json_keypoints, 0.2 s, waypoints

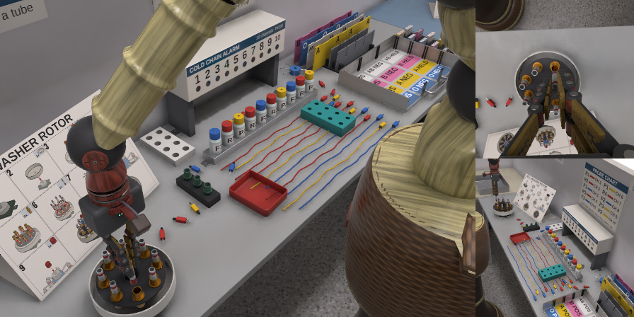R 554 340 189, 0 0 -100, 36 93 0, 9. Base. Camera 175 729 871, 29 -70 -65, -93 -38 0
{"arm": {"points": [554.1, 340.1, 309.3, 548.9, 326.4, 189.4, 559.0, 353.1, 189.3]}, "base": [0.0, 0.0, 0.000]}

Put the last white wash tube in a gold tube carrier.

{"arm": {"points": [548.0, 344.0, 279.3, 544.0, 333.1, 159.5, 550.9, 351.9, 159.2]}, "base": [0.4, -0.6, 0.000]}
